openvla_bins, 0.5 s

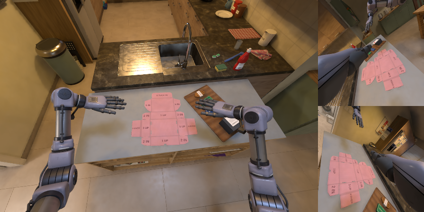R 280 60 693, -17 41 89, -78 -61 13, 29, tips 55 104 74, 30 143 97, 5 153 102, -20 145 97, -44 120 88. L -279 38 706, 20 48 86, -95 30 6, 30, tips 56 -104 74, 30 -143 97, 5 -154 102, -20 -145 98, -44 -119 89. Base. Head 0 58. Camera 1774, 0 -53 -85

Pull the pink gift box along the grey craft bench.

128 147 158 128 128 128 79 128 128 128 128 128 128 128 128 128 128 128 128 128 130 126 128 147 158 128 128 128 80 128 128 128 128 128 128 128 128 128 128 128 128 128 128 128 128 128 128 128 128
